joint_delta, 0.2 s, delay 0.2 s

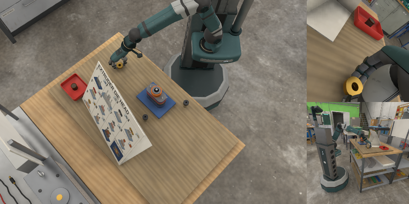R joints 69 19 95 30 0, 293 -551 835, 0 0 -100, 36 -93 0, 34, tips 15 20 125, 21 70 126, 4 69 125. Torso joints 356. Base. Camera 1072 -354 2137, -39 0 -92, -3 100 1

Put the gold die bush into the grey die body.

R500500500500500482t501516497i500490498m500497499 B500500500
